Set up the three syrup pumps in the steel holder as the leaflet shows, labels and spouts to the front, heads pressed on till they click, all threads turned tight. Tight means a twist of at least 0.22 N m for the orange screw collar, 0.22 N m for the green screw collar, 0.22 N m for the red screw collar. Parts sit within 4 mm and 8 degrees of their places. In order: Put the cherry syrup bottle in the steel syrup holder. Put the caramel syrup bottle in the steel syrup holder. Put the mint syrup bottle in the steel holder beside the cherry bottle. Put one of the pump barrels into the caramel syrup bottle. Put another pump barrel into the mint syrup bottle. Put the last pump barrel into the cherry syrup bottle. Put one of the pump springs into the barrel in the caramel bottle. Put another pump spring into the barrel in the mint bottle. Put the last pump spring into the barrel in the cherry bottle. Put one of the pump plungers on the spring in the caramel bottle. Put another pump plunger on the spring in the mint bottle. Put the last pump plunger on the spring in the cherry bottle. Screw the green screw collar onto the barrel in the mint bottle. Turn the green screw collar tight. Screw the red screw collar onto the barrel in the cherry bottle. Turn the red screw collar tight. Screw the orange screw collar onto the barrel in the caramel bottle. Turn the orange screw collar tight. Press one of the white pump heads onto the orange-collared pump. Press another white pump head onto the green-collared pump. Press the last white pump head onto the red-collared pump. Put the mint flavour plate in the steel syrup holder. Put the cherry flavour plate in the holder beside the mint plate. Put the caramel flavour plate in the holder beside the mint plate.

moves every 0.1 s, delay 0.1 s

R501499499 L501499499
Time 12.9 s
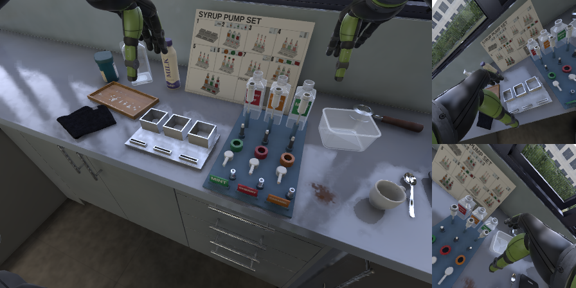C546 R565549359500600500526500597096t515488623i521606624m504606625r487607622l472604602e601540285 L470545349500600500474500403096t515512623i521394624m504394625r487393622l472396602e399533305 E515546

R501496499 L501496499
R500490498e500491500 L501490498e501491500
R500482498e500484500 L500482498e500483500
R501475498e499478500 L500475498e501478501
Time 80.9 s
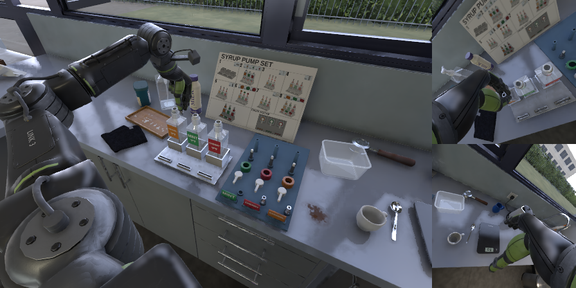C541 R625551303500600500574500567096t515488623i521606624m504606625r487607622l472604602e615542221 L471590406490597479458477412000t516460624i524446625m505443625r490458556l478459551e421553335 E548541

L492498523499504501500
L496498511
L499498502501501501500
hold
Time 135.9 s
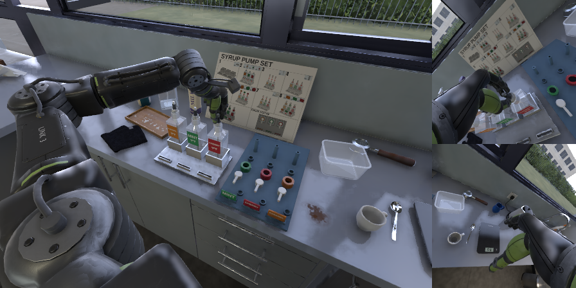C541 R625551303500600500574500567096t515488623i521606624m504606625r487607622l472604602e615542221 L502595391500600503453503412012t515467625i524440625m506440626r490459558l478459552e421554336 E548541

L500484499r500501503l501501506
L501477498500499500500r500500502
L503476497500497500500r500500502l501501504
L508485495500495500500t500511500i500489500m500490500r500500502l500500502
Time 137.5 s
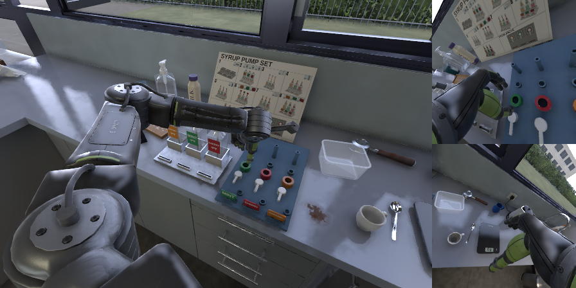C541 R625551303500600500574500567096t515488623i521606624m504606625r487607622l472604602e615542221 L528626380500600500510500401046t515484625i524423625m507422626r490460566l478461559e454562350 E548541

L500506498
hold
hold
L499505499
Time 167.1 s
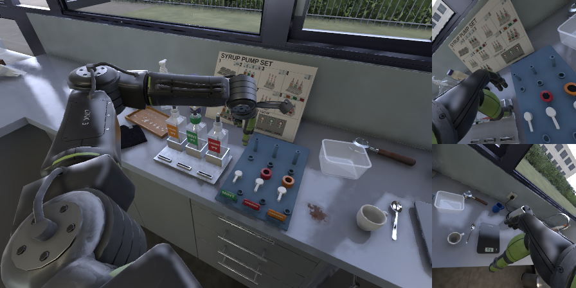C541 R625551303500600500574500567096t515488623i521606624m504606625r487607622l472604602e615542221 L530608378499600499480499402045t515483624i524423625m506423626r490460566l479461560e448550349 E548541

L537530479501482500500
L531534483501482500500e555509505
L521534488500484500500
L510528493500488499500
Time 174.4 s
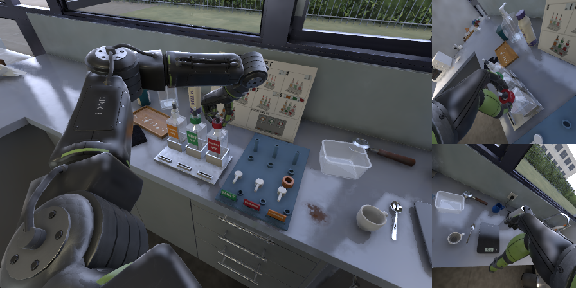C541 R625551303500600500574500567096t515488623i521606624m504606625r487607622l472604602e615542221 L503598391499600501579501439029t515475624i523432625m507431625r490457556l478458551e452542349 E548541

Lt502472490i498514496
hold
L500500498500503500500
L500503499500510500500
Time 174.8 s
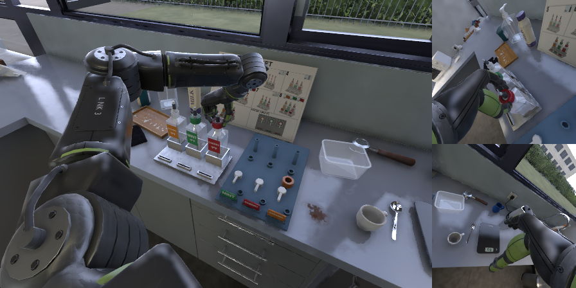C541 R625551303500600500574500567096t515488623i521606624m504606625r487607622l472604602e615542221 L503598391499600500578501438029t515475624i523432625m507431625r490457556l478458551e451542349 E548541

L500504499500522500500
L500504499499538500500
L500504498499551500500t503471490m499515494e458510487
L499505498499556500500e452514482
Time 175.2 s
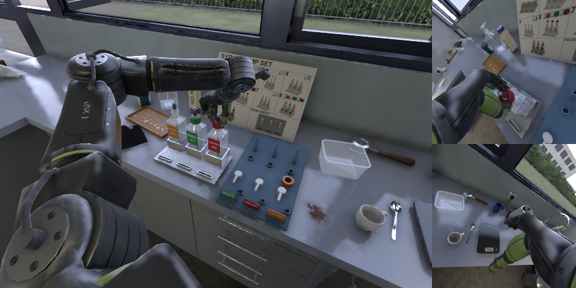C541 R625551303500600500574500567096t515488623i521606624m504606625r487607622l472604602e615542222 L503598392499600501538501407028t515475624i523432625m506431625r490457556l478458551e439545346 E548541

L500505498499556500500e455518480
L500505498499554500500t503470490i499515496e463518481
L500505498499551500500t503470489
L499506498500548500500t502469489
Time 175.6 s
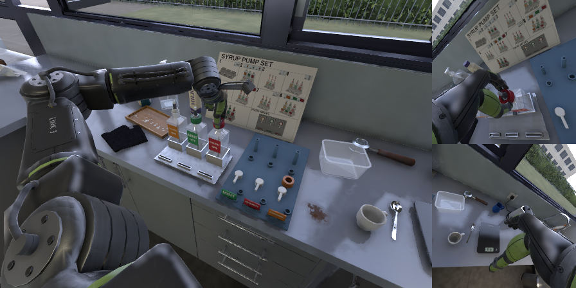C541 R625551303500600500574500567096t515488623i521606624m504606625r487607622l472604602e615542222 L504599392499600500461500408028t516475624i524432625m506432625r490457556l478458551e424551338 E548541

L499505498500545500500
L499505499499544500500
L499506499499543500500
L498506498500541500500
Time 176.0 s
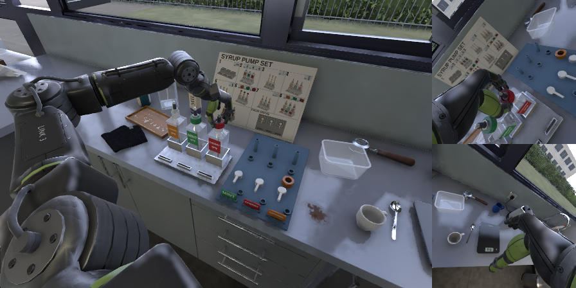C541 R625551303500600500574500567096t515488623i521606624m504606625r487607622l472604602e615542222 L503598392500600500414500450028t516475624i524432625m506432625r490457556l478458551e421553336 E548541

L499505498500535500500
L499505498500526501500t500474492i498512497m500512496
L499505499500515501500t500489498i499505499m500505499
L499505500t500501500i500499500m500499500
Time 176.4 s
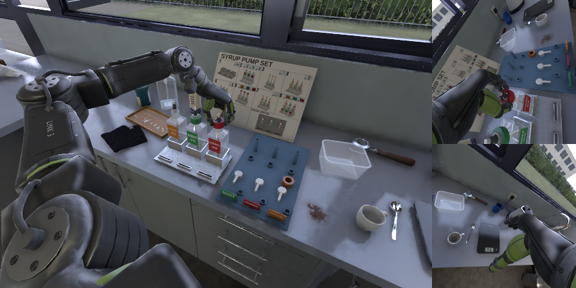C541 R625551303500600500574500567096t515488623i521606624m504606625r487607622l472604602e615542222 L503599392500600501401500486029t516476624i524432625m506432625r490457556l478458551e425551339 E548541

L499505500500498500500t500502500i500497500m500497500
L499505499500491500500t500503500i500495500m500495500
L499501499500479500500
L499498498500466500500m500499500
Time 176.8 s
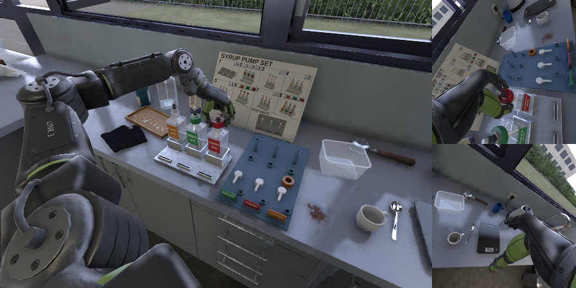C541 R625551303500600500574500567096t515488623i521606624m504606625r487607622l472604602e615542221 L503601392499600500404499471037t516479624i524427625m506427625r490457556l478458551e423552337 E548541

L499497497501460500500t500502500m500499500r500502502l500501502
L500497497501459500500t499501500r500501504l500501503
L501498498500458500500r500502507l501502506
L501499499500456500500l500501504
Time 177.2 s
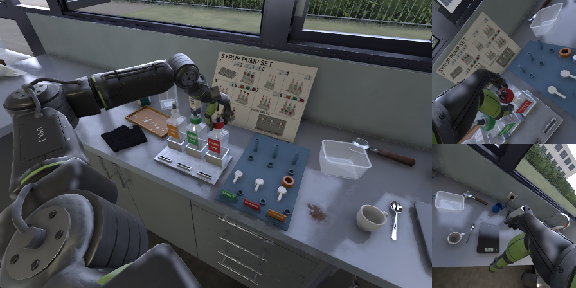C541 R625551303500600500574500567096t515488623i521606624m504606625r487607622l472604602e615542221 L503600392499600500437499422039t516481624i524427625m506426625r490458560l478460554e420554335 E548541

Re498500502 L500499499501453500500t499500500r500500504l500500503e517489512
L500498499501450500500r500500502l500500502
L500496499501446500500r500500502
L500498497500446500500
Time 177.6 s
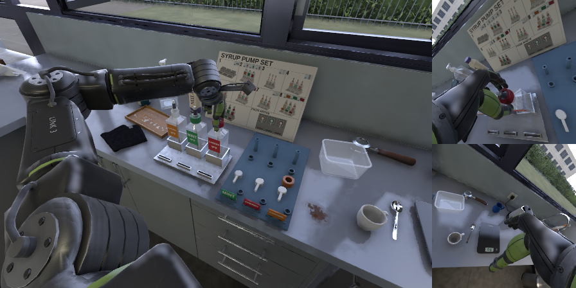C541 R625550303500600500574500567096t515488623i521606624m504606625r487607622l472604602e615541221 L503600391500600500505500400039t515481624i524427625m506426625r490459564l478460558e430547341 E548541

L500498498500446501500r500500501l501500501
L500499498500446501500r500501501
L501499498500446501500e552490514
L501498498500446500500l500501501
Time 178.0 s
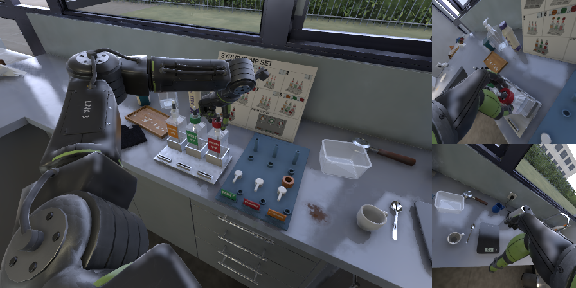C541 R625551303500600500574500567096t515488623i521606624m504606625r487607622l472604602e615541221 L503600391500600501575501434039t515481624i524427625m506426625r490460566l479460559e449542348 E548541

L500498497499446500500e547493507
L500499497499454500500t500490500i500510500m500510500
L501497498500472500500t500492499i499503500m500503500e523497501
L500499498500491500500t500497500i500502500m500502500
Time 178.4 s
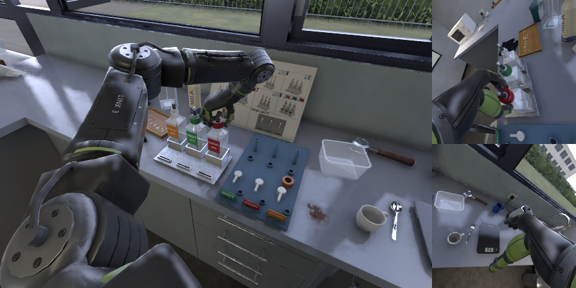C541 R625551303500600500574500567096t515488623i521606624m504606625r487607622l472604602e614542221 L503600391499600500600501491031t515477625i524431626m506431625r490460566l479461560e463541350 E548541

L499498498500506500500t501490498i499504499m500504499l500500499
L499499498500522501500t502478494i499513497m500512496r500500497l501500498
L499499499500540500500t504465487i498519494m500517493l501500497
L499499499500552500500t504465486m500517493r500500497e462498494
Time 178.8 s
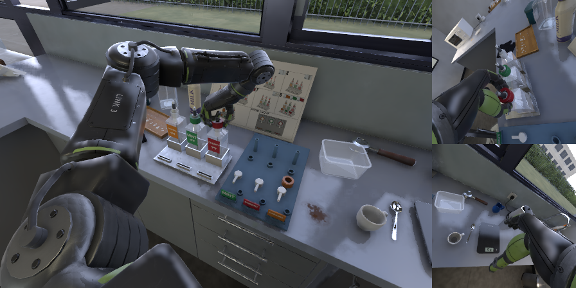C541 R625551303500600500574500567096t515488623i521606624m504606625r487607622l472604602e615542221 L503600391499600500592501462029t515475624i524431625m506431625r490460564l479461558e457540349 E548541

L498500499500555500500t504465486i497519494m499517493r500500497l501500497
L499500499500555500500r500500497
L500500499500555500500r500500497l501499498
L500500499500555500500r500500497l500500498
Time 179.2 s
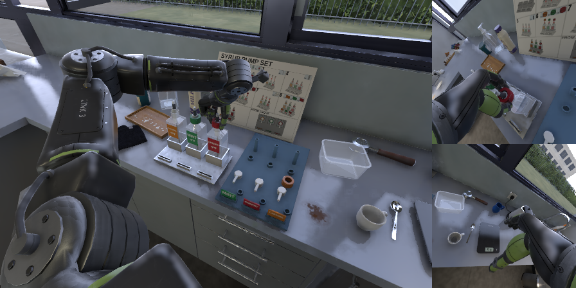C541 R625551303500600500574500567096t515488623i521606624m504606625r487607622l472604602e615542222 L503600391499600500534500406028t515475624i524431625m505432624r490460560l479461555e437544345 E548541

L499500499500555500500t503467487i497518495m500516494l500500498
L499501500500554500500t503468488i497517495m500515494r500499498l500500498
L499501500500550500500t503469488
L499501500500545500500t503470489i498517495m500515495r500499499l500499499
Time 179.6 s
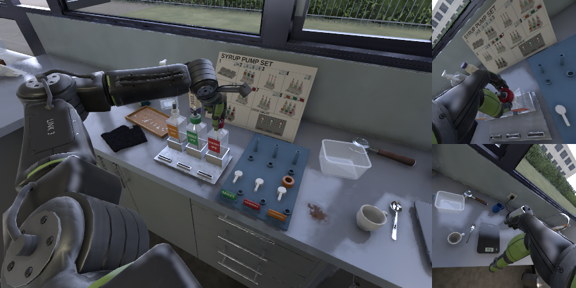C541 R625551303500600500574500567096t515488623i521606624m504606625r487607622l472604602e615542222 L503600392499600500457500410028t515474624i523431625m505432625r490460558l479461552e422552337 E548541

L500501500499542499500t502470489m500514495r499499499
L500501500499541499500l500499499
L500501500499542500500t502471490i498516496r500499499l500499499
L500501500499542500500
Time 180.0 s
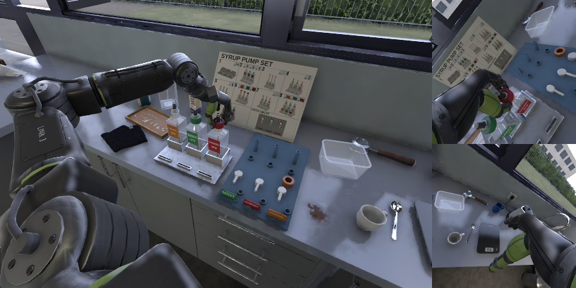C541 R625551303500600500574500567096t515488623i521606624m504606625r487607622l472604602e615542222 L503600392499600501412499452028t516475624i524431625m505432625r490459557l478459551e421553336 E548541

L500501500499539499500t501478493i498512497m501510496r500499499
L500501499500525499500t500492498i499504499m500504499r499500500
L500501499500508500500t500501500i500499500m500499500l500500501
L500501499499496500500t500503500i500497500m499497500r500501501
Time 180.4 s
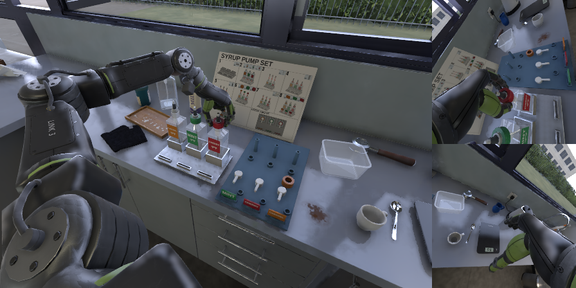C541 R625551303500600500574500567096t515488623i521606624m504606625r487607622l472604602e615542221 L503600392499600502401500487031t516476624i524430625m505431625r490458556l478459551e425551338 E548541

L499501499499488500500t500504500i500495500m500495500
L499500498499476500500t499505500i500494500m500494500r500500503l500500502
L500498498499465500500t499503500i500497500m501498500r500501504l501502505
L500497497500459500500t500501500i500501500l500501504
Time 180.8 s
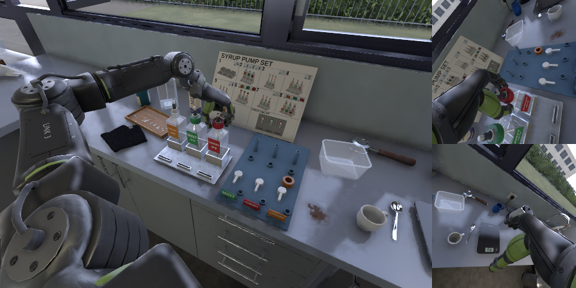C541 R625551303500600500574500567096t515488623i521606624m504606625r487607622l472604602e615542221 L503601392499600500410499456041t515481624i524424625m505425625r490459559l478460554e421553336 E548541

L500498497501458500500t500499500r500501505l500500502
L500499498501458500500r500500504l500500502
L500499499500456500500
L500498499500452500500r500500502e520488512
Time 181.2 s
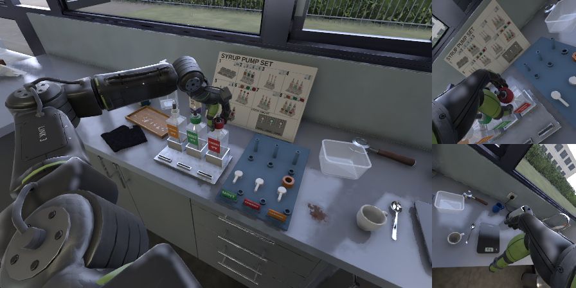C541 R625551303500600500574500567096t515488623i521606624m504606625r487607622l472604602e615542221 L503601391499600500454499411039t515480624i524427625m506427625r490460564l478460557e422553336 E548541

L500498499501449500500l501500502
L500497499501447500500r500500501e538480520
L500499498500446500500
L500497499501445501500
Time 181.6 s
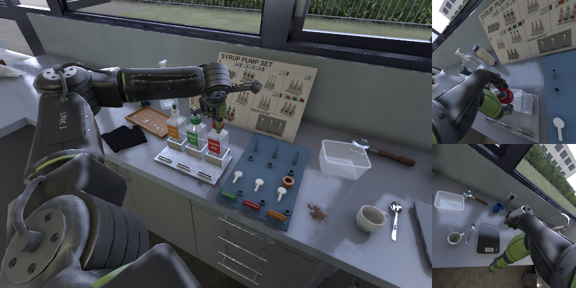C541 R625551303500600500574500567096t515488623i521606624m504606625r487607622l472604602e615542221 L503600391500600500528500404039t515480624i524427625m506427625r490460566l479460559e435546344 E548541

L500499497500446501500e552484516
L500499497500446501500
L500497498500445500500
L501498498499446500500t500499500i500501500e546495506
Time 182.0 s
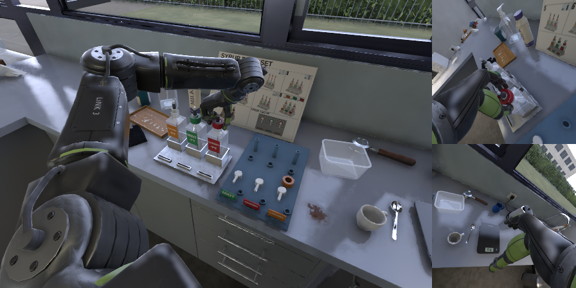C541 R625551303500600500574500567096t515488623i521606624m504606625r487607622l472604602e615542221 L502600391500600501589501454039t515480624i524427625m506427625r490460566l479460559e455542349 E548541

L501499498499458500500t500490500i500505500m500510500
L501497498500476500500
L499498497500490500500t500496500i500505500m500504500e510500501
L499499498500497500500t500492498i499504499m500503498
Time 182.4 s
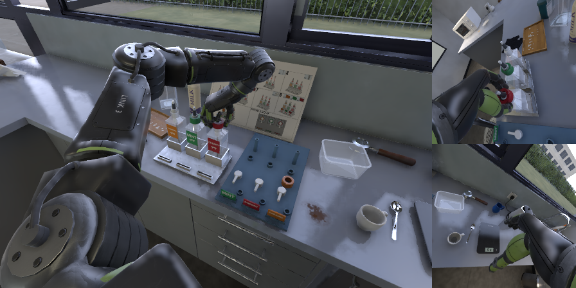C541 R625551303500600500574500567096t515488623i521606624m504606625r487607622l472604602e615542221 L503600391499600500600501495031t515477625i524430626m506431626r490460566l479460559e464541350 E548541

Lt502478494i498510498m500509496r500499498l500500498
Lt503465487i498515495m499516493r500500497
Lt503468488l501500497
Lt502475492i498512497m500512496r500500497
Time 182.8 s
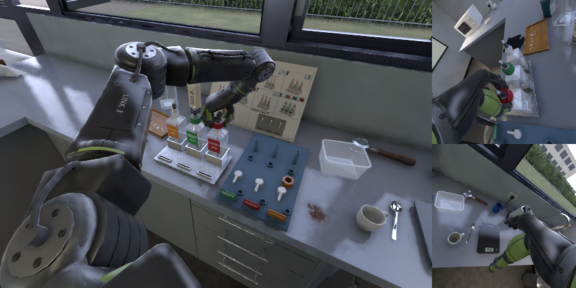C541 R625551303500600500574500567096t515488623i521606624m504606625r487607622l472604602e615542221 L503601391499600500600501495028t516474624i524431625m505431625r490460563l479460557e464541350 E548541

L500498498500505500500i498512497r500500497l501499498
L500498498500512500500r500500497l500500498
L499499499500526500500t501476492r500500497l500500498
L498499499500543500500e471495496
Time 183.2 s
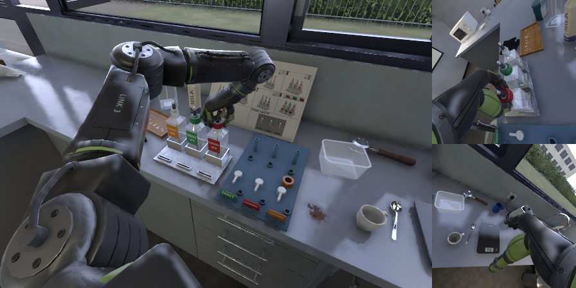C541 R625551303500600500574500567096t515488623i521606624m504606625r487607622l472604602e615542221 L503601391499600500597501475029t516474624i524430625m506431625r490460560l479460554e460540350 E548541

L498499498500552500500t502475492i498513496m500513495r500499497l500499498
L499500498500555500500t502472490i498515496m500515494l500499498
L499500499500555500500t503469488i498516495m499516493
L499500499500555500500t503467487i498517495m499517493r500499499l500499498
